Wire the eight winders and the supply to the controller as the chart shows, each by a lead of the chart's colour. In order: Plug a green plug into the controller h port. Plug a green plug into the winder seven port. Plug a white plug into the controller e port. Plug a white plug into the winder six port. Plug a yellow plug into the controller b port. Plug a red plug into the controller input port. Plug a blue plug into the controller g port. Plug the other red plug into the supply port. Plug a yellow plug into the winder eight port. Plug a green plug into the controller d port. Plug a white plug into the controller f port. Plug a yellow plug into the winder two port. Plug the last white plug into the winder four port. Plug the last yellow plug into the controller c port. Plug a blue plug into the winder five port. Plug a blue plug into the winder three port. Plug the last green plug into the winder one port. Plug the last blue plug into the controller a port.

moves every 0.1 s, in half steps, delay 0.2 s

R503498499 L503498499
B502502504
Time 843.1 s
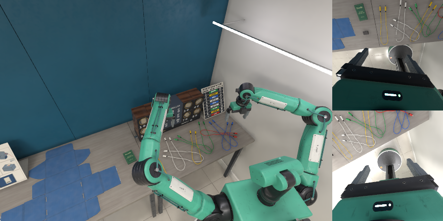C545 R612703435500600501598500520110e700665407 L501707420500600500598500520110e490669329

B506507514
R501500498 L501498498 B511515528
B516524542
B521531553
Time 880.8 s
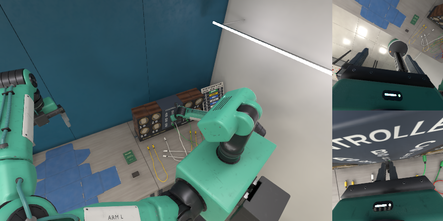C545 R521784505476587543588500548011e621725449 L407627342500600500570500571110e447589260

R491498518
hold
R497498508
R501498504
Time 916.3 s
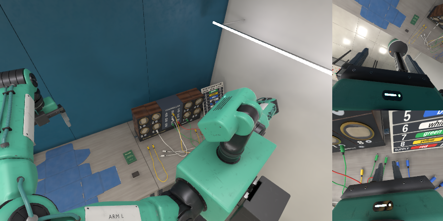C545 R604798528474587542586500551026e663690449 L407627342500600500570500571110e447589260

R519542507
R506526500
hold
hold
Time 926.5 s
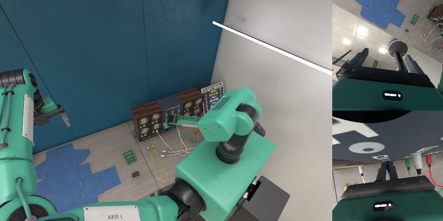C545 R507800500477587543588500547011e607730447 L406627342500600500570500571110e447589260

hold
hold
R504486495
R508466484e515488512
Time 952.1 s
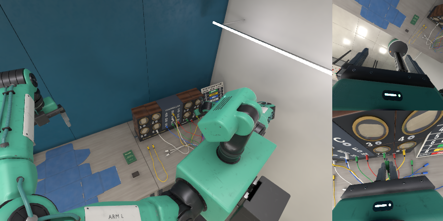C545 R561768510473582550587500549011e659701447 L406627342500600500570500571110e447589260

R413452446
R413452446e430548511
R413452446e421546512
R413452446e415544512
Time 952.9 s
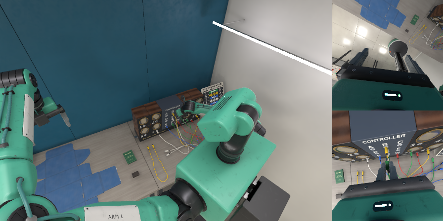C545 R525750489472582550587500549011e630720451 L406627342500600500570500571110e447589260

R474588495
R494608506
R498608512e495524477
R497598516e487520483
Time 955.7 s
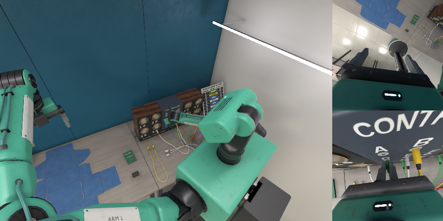C545 R507784500473582550588500548011e611731445 L406627341500600500570500571110e447589260

R501498503
R503496499
R503496497
R504496495
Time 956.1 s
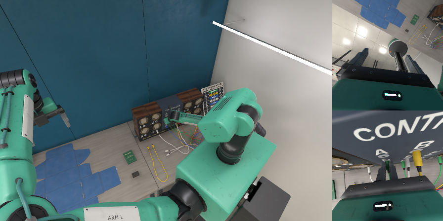C545 R507784500473582550588499548011e612731445 L406628342500600500570500571110e447589260

hold
hold
hold
hold
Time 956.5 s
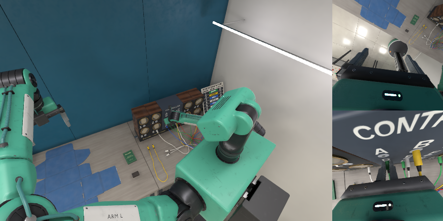C545 R507784500473582551588500548011e612731445 L406628342500600500570500571110e447589259

hold
hold
R503498499
hold
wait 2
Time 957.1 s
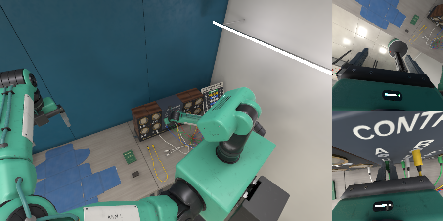C545 R507784500472582551588500548011e612731445 L406627342500600500570500571110e447589259

R503498499
hold
hold
hold
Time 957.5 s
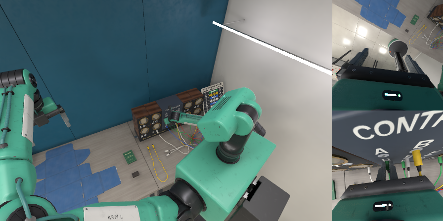C545 R507784500472582551588500548011e612731445 L406628342500600500570500571110e447589260

R503498499500500500515
hold
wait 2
R503494497
R510474484
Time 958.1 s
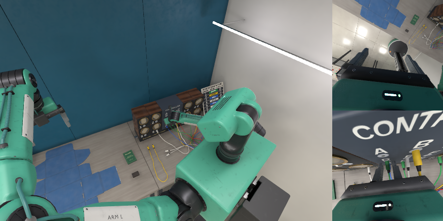C545 R508784500473582551588500548026e612731445 L406627342500600500570500571110e447589260

R516450472500496500500
R524426457498480499500
R526416445496462499500
R522426431495446496500
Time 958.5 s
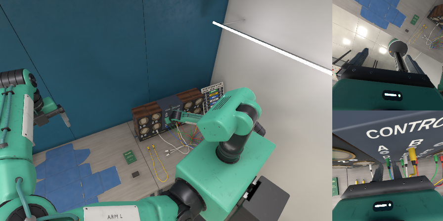C545 R510775495470582549585500553026e618729446 L406628342500600500570500571110e447589260

R516450419495436496500
R505490415496432494500
R496522416496430494500
R489542418496430494500
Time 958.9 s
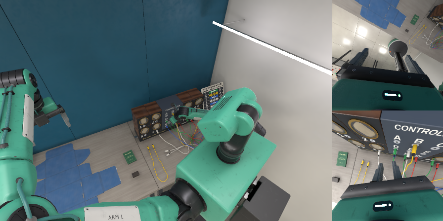C545 R513765479456584531556499583026e630719451 L407627342500600500570500571110e447589260

R488546419498432495500
R489552418498432495500
R491558418498434495500
R494564428499442496500
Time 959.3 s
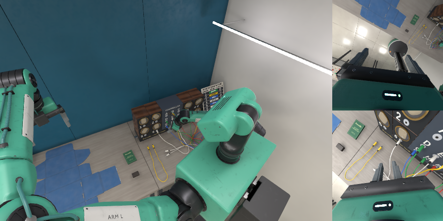C545 R510775463450587506510499599026e630718453 L406628342500600500570500571110e447589260

R495564443499454496500
R497552465499470496500
R499536485501484498500
hold
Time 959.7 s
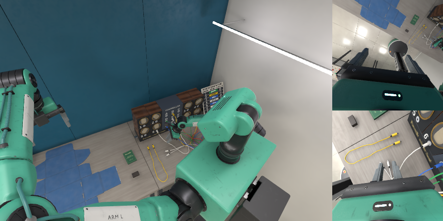C545 R508787451454588489477500597026e625720452 L406627342500600500570500571110e447589260

R503504499
hold
R503498499
hold
hold
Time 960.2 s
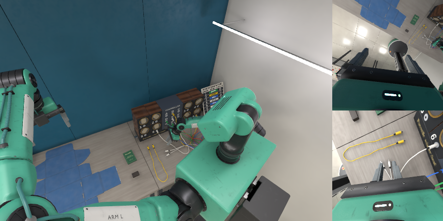C545 R508790450455588488474500597026e624721452 L406627342500600500570500571110e447589260

hold
R503498499
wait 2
R503500499e496496505
R500504500500502500500
R497514501499504497500
R497546497
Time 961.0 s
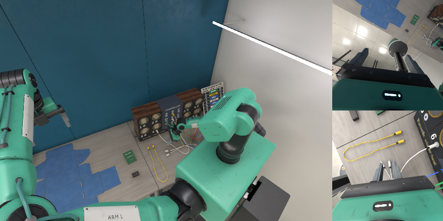C545 R508790451455588488474500597026e624721452 L406628342500600500570500571110e447589260

R501578498
R503592499
R502588501
R503576499
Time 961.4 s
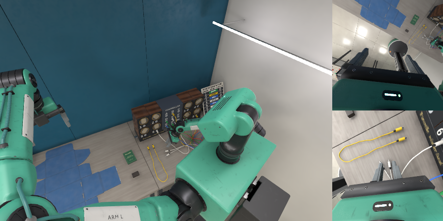C545 R507802451456589488476501597026e621726449 L406627342500600500570500571110e447589260

R503560499502500501500
R503538499
R503520499
R503506499
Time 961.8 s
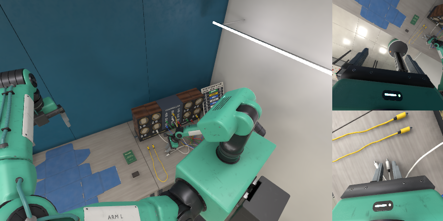C545 R507817451456589488476500597026e617730445 L406627342500600500570500571110e447589260

R503502499
hold
hold
R502498501500500500474
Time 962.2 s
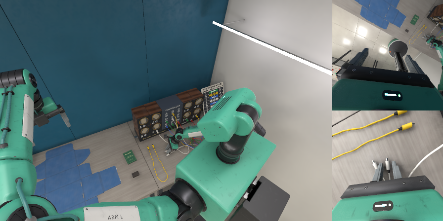C545 R508818450455589489476500597026e617731445 L406627342500600500570500571110e447589260

hold
hold
hold
hold
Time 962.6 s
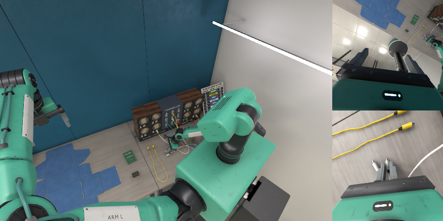C545 R508818451456589489476500597011e617731445 L406628342500600500570500571110e447589260

R501498498
hold
hold
hold
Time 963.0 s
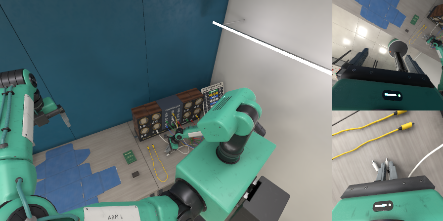C545 R508818451456589489476500597011e617731445 L406627342500600500570500571110e447589260

R503472499500502500500
R504446501500504500500
R511416504500514500500
R521402505499526502500
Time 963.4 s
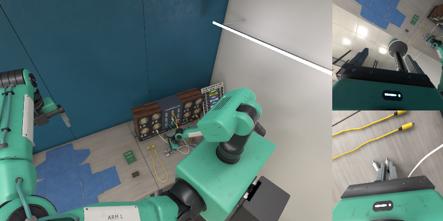C545 R508815451456589489477500597011e619729446 L406628342500600500570500571110e447589260

R538398511499538502500
R553406517499544502500
R568414524499548502500
R578422532501552503500
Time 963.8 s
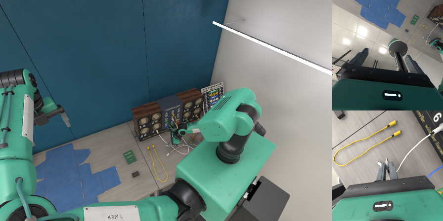C545 R513796453454589498497500600011e632723447 L406627342500600500570500571110e447589260

R583438546501556503500
R585454560502558501500
R584472574500558500500
R580486586500558500500
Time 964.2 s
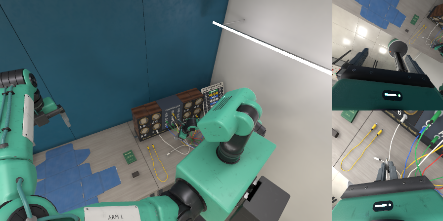C545 R529781460455588516534500594011e648714446 L406627342500600500570500571110e447589260

R567500598501556503500
R546508603504554501500
R512516604502548501500e466530501
R477518600502542501500e435550504
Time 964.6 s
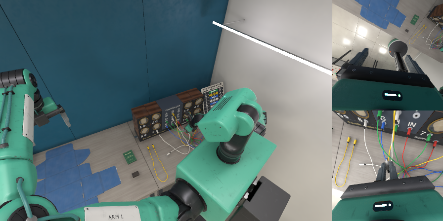C545 R545779479464587533569501573011e654711444 L406627342500600500570500571110e447589260

R459518592502532501500
R457514580503524499500
R467508558503512499500
R477502536
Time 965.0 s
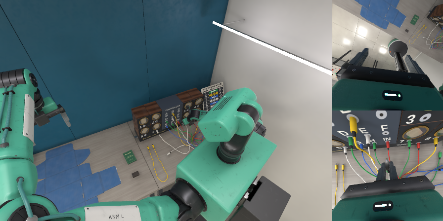C545 R541783499474587542586501551011e641720445 L406628342500600500570500571110e447589260

R490500516
hold
hold
hold
